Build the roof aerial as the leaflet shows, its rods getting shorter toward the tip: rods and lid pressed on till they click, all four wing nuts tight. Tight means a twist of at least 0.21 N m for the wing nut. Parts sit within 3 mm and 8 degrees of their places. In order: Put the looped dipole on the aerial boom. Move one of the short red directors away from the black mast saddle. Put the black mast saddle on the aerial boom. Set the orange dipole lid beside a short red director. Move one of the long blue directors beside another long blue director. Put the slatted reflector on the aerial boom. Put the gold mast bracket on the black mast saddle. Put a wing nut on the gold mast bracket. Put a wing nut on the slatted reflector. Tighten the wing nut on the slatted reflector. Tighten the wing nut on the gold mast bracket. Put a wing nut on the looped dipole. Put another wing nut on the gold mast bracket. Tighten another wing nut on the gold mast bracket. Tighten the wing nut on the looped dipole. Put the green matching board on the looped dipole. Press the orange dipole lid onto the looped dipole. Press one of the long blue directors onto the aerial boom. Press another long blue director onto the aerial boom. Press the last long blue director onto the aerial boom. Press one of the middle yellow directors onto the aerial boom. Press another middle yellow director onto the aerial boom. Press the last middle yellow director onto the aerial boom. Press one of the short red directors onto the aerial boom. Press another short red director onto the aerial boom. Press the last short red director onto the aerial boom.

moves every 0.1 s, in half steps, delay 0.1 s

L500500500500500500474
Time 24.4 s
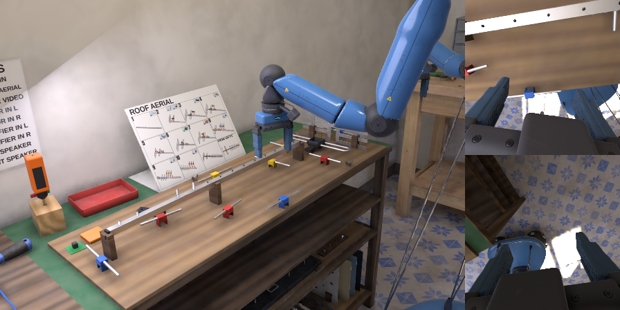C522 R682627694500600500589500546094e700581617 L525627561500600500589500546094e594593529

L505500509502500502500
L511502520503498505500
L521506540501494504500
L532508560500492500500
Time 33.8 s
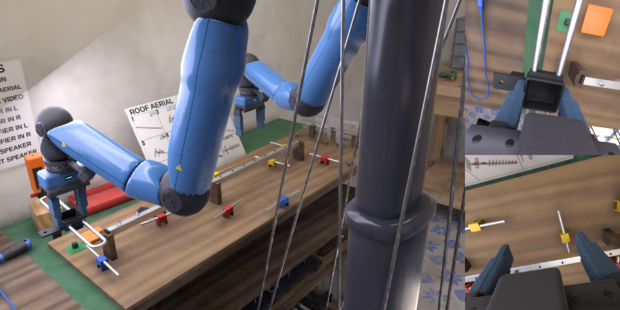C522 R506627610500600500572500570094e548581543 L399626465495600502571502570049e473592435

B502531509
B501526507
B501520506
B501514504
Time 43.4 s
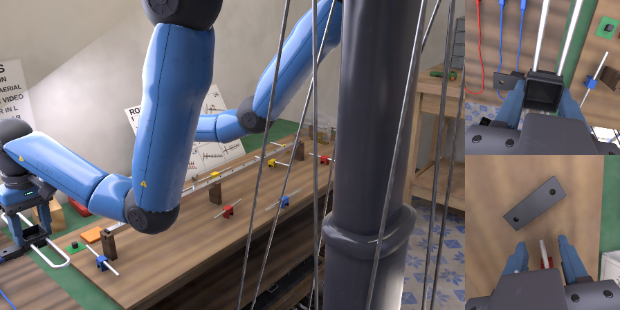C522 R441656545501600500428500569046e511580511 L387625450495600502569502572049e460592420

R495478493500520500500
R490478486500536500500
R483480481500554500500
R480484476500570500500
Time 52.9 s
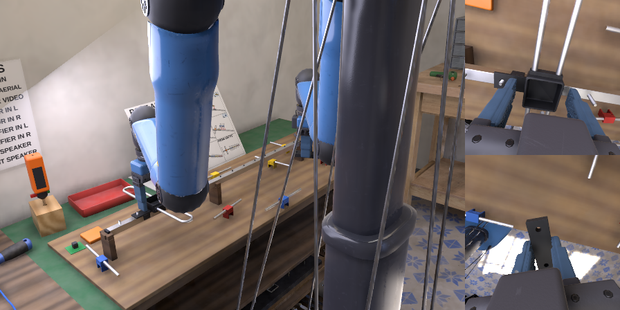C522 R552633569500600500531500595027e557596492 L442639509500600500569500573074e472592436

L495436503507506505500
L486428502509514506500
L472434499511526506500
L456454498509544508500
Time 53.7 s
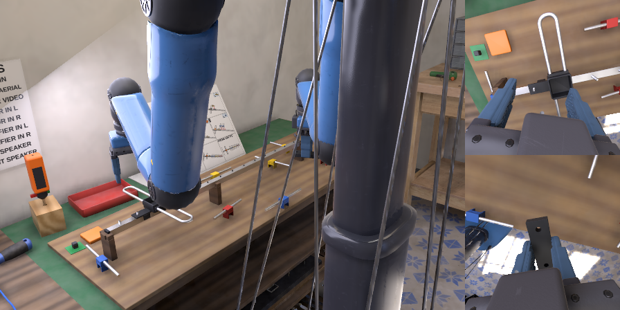C522 R552633569499600500531500595027e557596492 L428620509496600509595501531074e467590439

L416518492488590498500
L419518490492586499500
L424524491496578499500
L438536493498566500500
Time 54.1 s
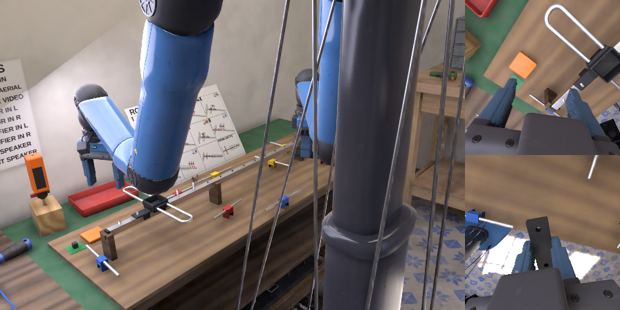C522 R552633569500600500531500595027e557596492 L409624507500600501593500464074e456585445

L454552496500550502500
L470566497502532502500
L486574500502518502500
L496570499
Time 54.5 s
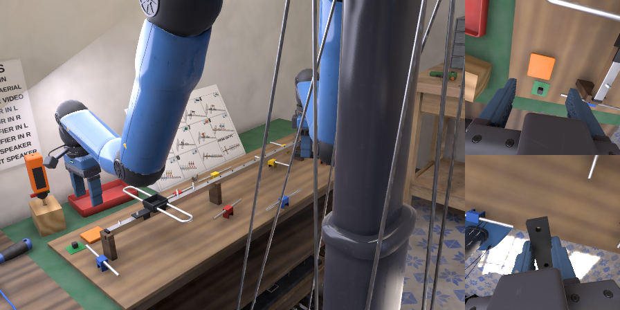C522 R552633569500600500531500595027e557596492 L398635506501600500573499431074e450582447

L500558500
L502542500
L502524500
L500510500500500500500
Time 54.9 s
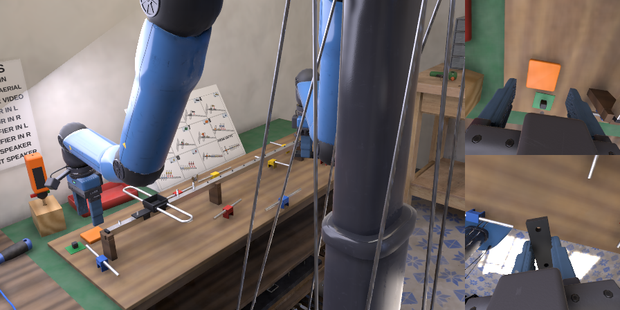C522 R552633569500600500531500595027e557596492 L397648506500600500571500429074e450582447

hold
hold
hold
L502510498
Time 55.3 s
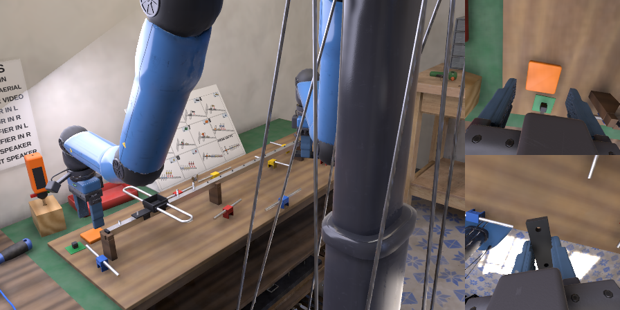C522 R552633569500600500531500595027e557596492 L397650506500600500571500429074e450582447

L500522498500498500500
L500536498
L500544500
L500540500
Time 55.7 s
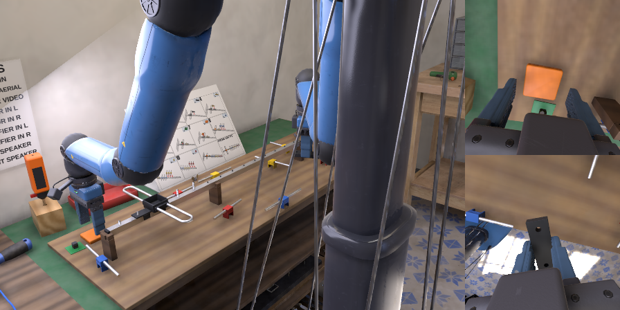C522 R552633569500600500531500595027e557596492 L397656506500600500571499430074e450582447

L500526500
L500512498
hold
hold
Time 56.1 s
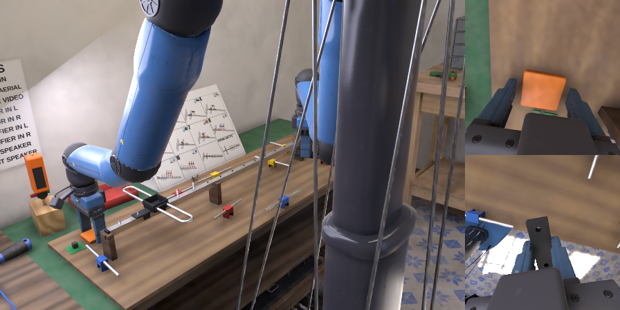C522 R552633569500600500531500595027e557596492 L397661506500600500571500430074e449581449

L500500500
hold
L500500500500500500460
L500500500500500500460
L502500500500500500460
hold
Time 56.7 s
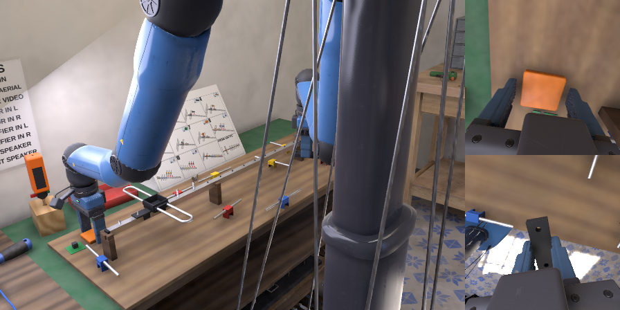C522 R552633569500600500531500595027e557596492 L397661506500600500571500430074e448581449

hold
L500498500500500500460
L500498500500500500490
L498490500500500500490
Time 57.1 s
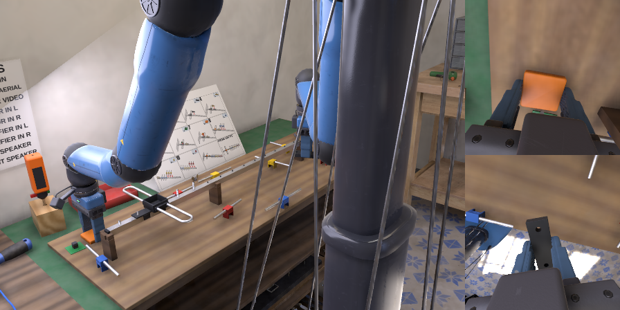C522 R552633569500600500531500595027e557596492 L397661506500600500571500430056e449581449

L500480500500500500490
L500458500
L502438500
L508418499
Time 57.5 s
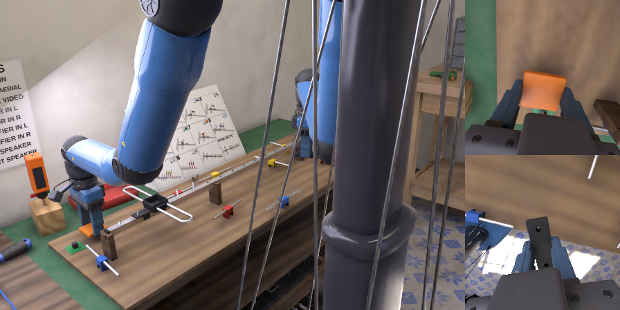C522 R552633569500600500531500595027e557596492 L397654506500600500571500430056e450582447

L521410497500500500500
L543422497
L567438497502500498500
L594458496
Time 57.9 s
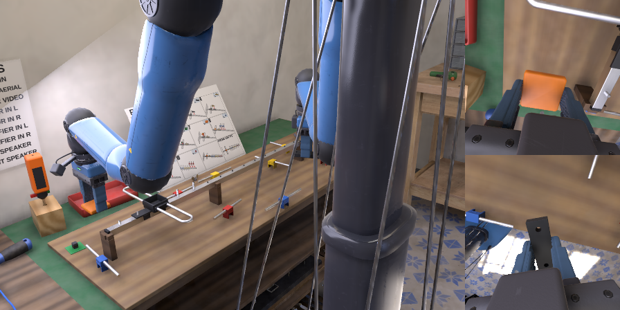C522 R552633569500600500531500595027e557596492 L404636506499600501571501430056e454585444

L615474493502500498500
L625486493502500500500
L627490493504500499500
L629490494
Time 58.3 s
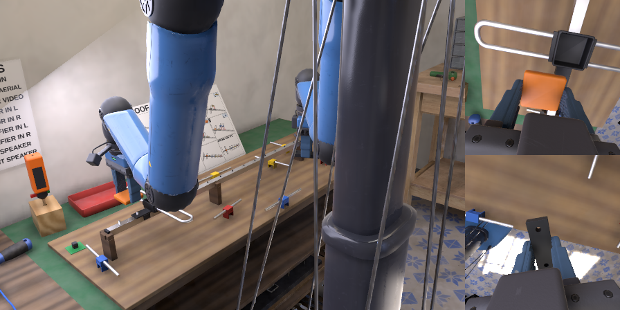C522 R552633569500600500531500595027e557596492 L429631504499600503571503430056e467591436

L629490492502500498500
L627490493504500499500
L625492493
L615502493
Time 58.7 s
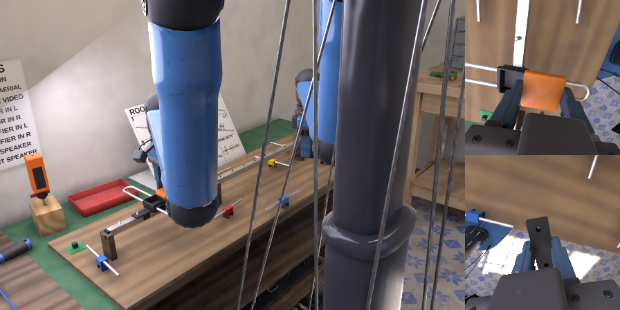C522 R552633569500600500531500595027e557596492 L457628503499600506572505430056e477594427

L600516495496502497500
L578538497494502497500
L553558497492500499500
L529578499494500499500
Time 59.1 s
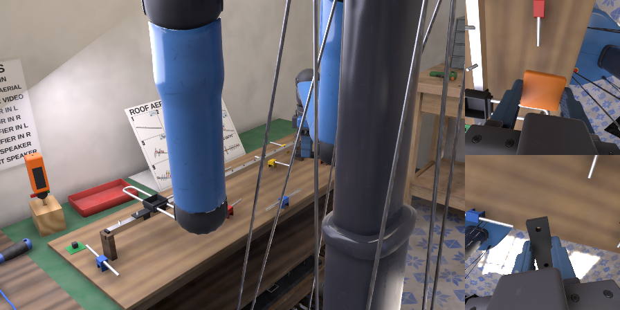C522 R552633569500600500531500595027e557596492 L476634502499600503571503430056e481595423

L510588500494500499500
L502582500
L500570500
L500550500
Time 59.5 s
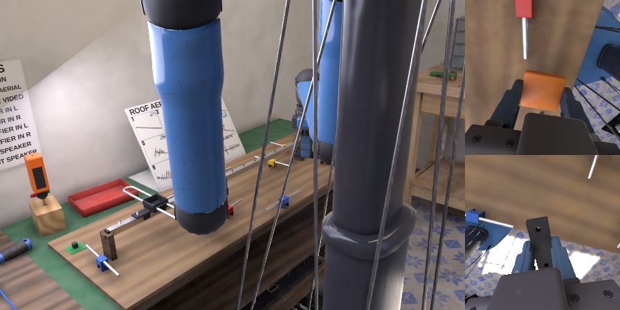C522 R552633569500600500531500595027e557596492 L479652502500600499571500430056e482595422

L500530498
L500514500
hold
hold
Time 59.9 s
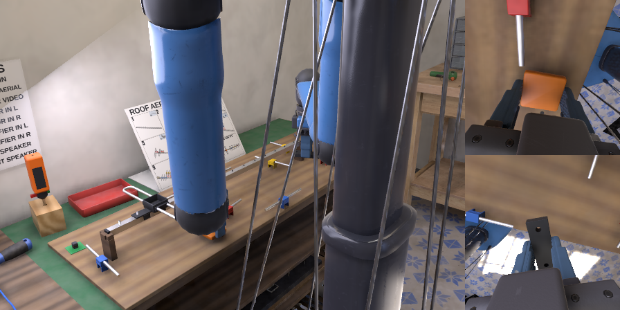C522 R552633569500600500531500595027e557596492 L479658501500600500571500430056e482595422

hold
L500500498
L500504498
L500508500
L500510500
L500510500
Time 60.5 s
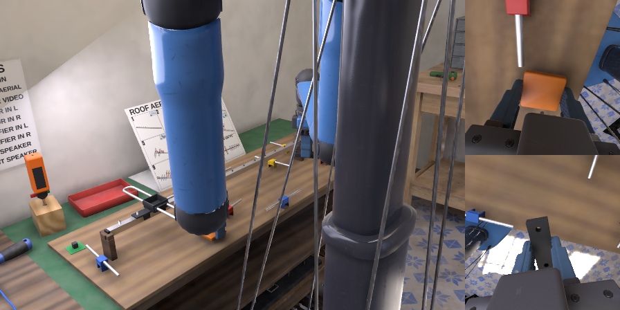C522 R552633569500600500531500595027e557596492 L479659501500600500571500430056e482595422

L500510500
L500506500
L500502500
hold
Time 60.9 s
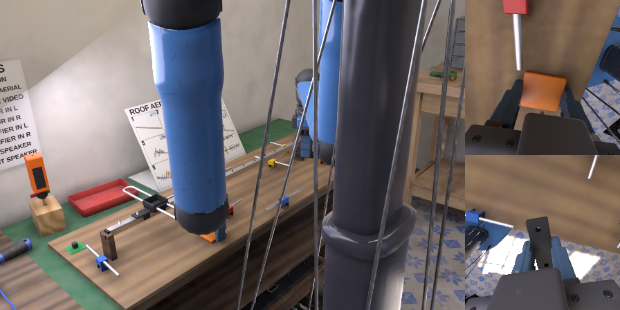C522 R552633569500600500531500595027e557596492 L479661501500600500571500430056e482595422

hold
L500502498500500500514
L500502498500500500512
hold
L500500500
L500494500
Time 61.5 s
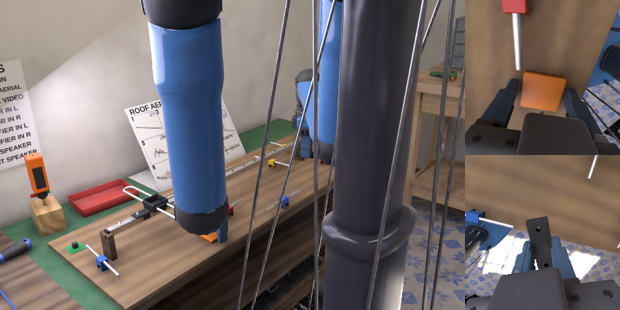C522 R552633569500600500531500595027e557596492 L479661501500600500571500430070e482595422

L500484500
L500470500
L500450500
L498432500500498500500
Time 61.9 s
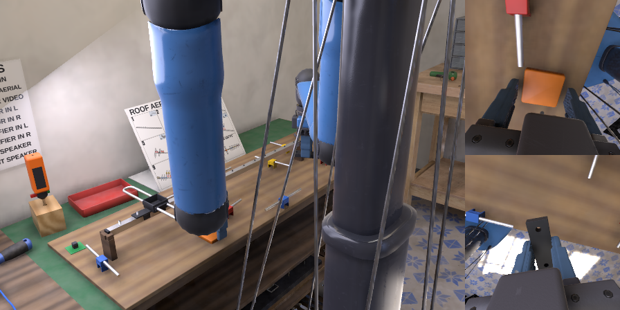C522 R552633569500600500531500595027e557596492 L479658501500600500571500430068e482595422

L492416497500496500500
L481412491500490500500
L465422482500478500500
L444440470500464500500
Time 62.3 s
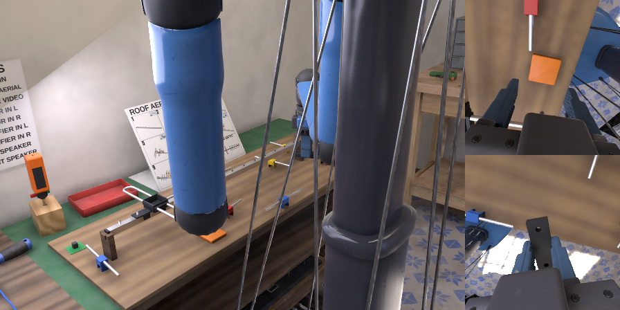C522 R552633569499600500531500595027e557596492 L477640500500600501574500433068e481595421

L424464460504450501500
L407482453506440501500
L395490447502434500500
L392496445500430500500
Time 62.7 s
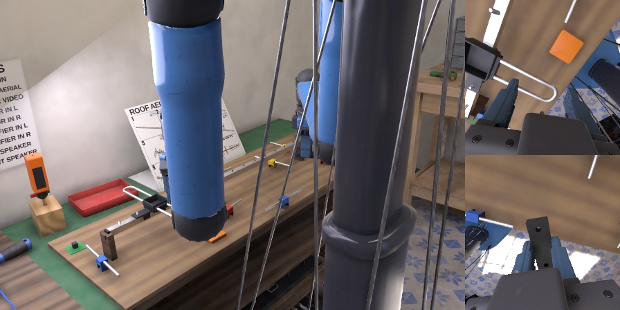C522 R552633569499600500531500595027e557596492 L461631493499600504593502463068e481595416

L392498445500428500500
L394498445500430500500
L392498445500430500500
L399502448498434500500
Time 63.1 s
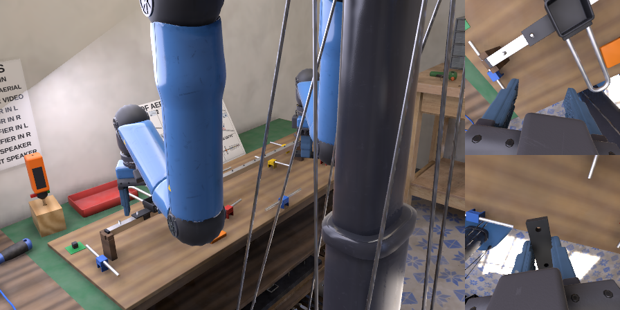C522 R552633569499600500531500595027e557596492 L437630480499600504599500515068e480595415

L414512455494444497500
L433520464492458497500
L453524476496470499500
L472524485498482502500
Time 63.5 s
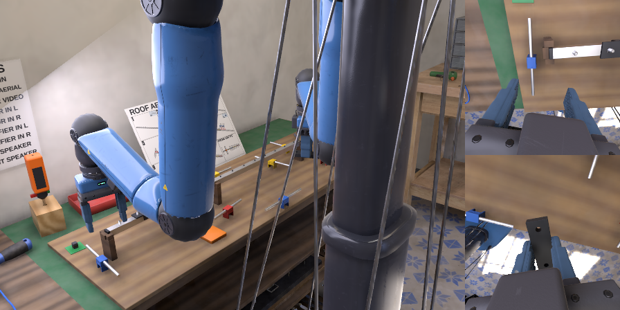C522 R552633569499600500531500595027e557596492 L418632471501600501584499555068e475595418

L487520494500492502500
L496512497
L500506500
hold
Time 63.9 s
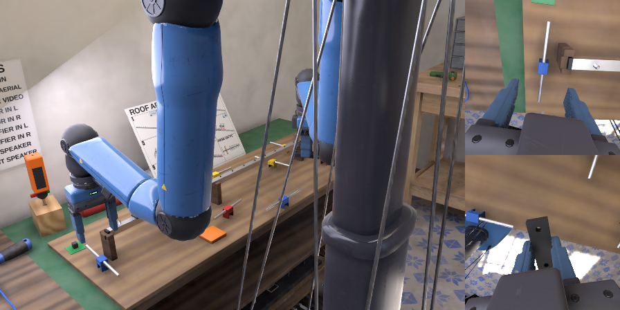C522 R552633569500600500531500595027e557596492 L415637469500600500579500562068e474595418

hold
L502506500500496500468
L502516500500490500500
L502528498500488500500
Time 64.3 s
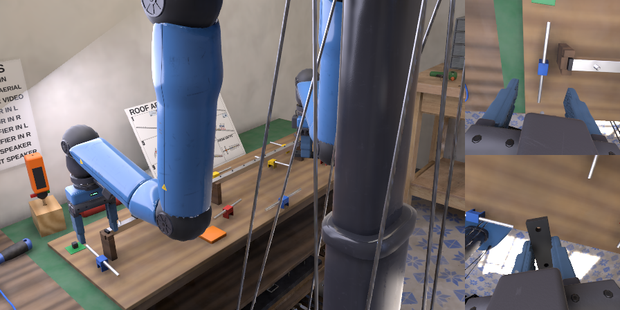C522 R552633569500600500531500595027e557596492 L415638469500600500578500562068e474595418

L500540498500490500500
L500548498500494500500
L500552500
L500550500
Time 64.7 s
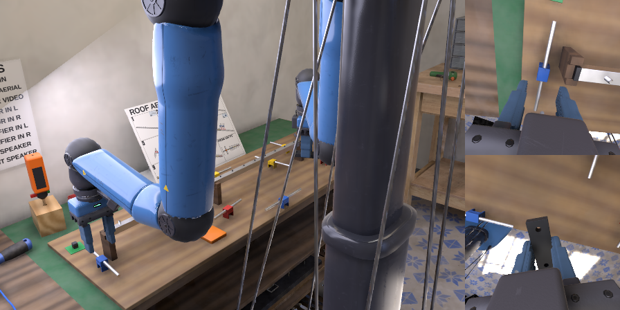C522 R552633569500600500531500595027e557596492 L415646469500600500573500568037e475595417

L500544500
L500532500
L500520500
L500508500
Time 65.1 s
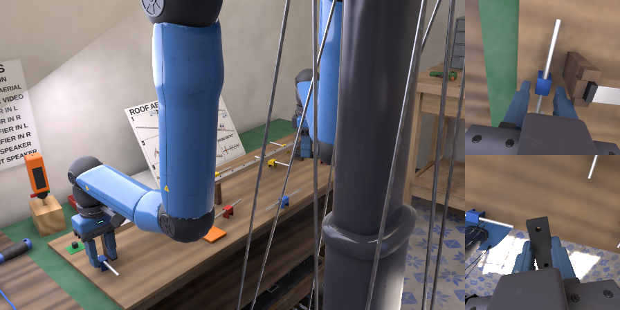C522 R552633569500600500531500595027e557596492 L415656469500600500573500568036e475595417

hold
hold
L500500500500500500464
hold
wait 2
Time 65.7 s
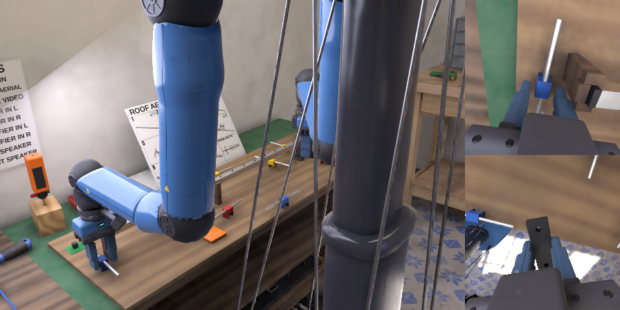C522 R552633569500600500531500595027e557596492 L415657469500600500573500568036e476595417

hold
hold
hold
hold
R497498495 L500494498
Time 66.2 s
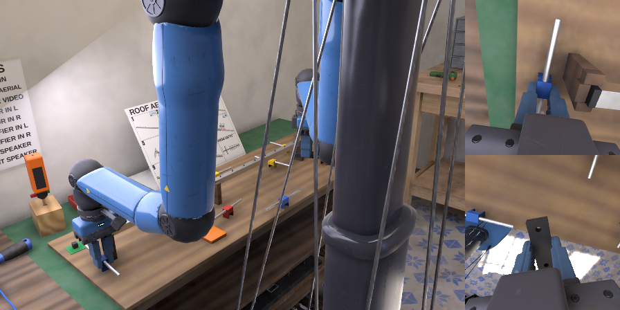C522 R552633569500600500531500595027e557596492 L415657469500600500573500568019e476595417

R488496488 L503482496
R476494476502500500500 L508462489502500502500
R462490461504500501500 L514436478505500507500
R449488444506500503500 L522416465507500509500
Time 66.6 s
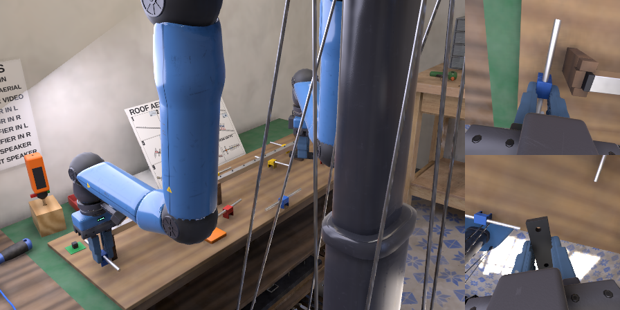C522 R548632565500600501531499595027e557596489 L416651467499600501573500568019e477595416

R437484432505500505500 L530402456506500511500
R430482425 L533398451508500512500
R426482422 L531400451508500512500
R431484429499500504500 L527424460505500507500
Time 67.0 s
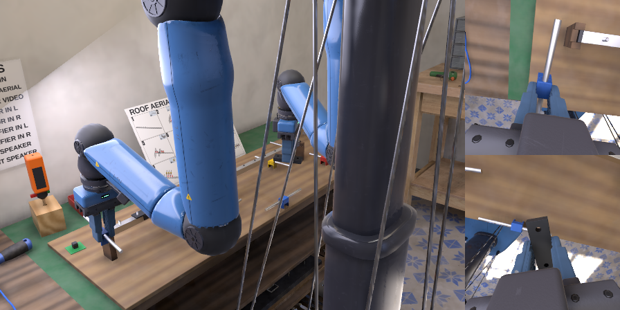C522 R533629550498600505531496595027e561595477 L422629457490599508573502568019e487595407

R443488441 L519460471500500500500
R457492456499500504500 L511492484497500495500
R469494470 L503512494495500493500
R480496484 L498516500495500495500
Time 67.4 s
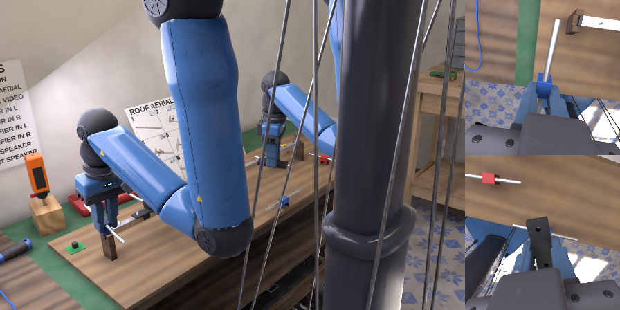C522 R522626538496600505531496595027e567594473 L426622452490599508573502568019e492595404

R493498495500500500500 L498510500
hold
hold
L502498500
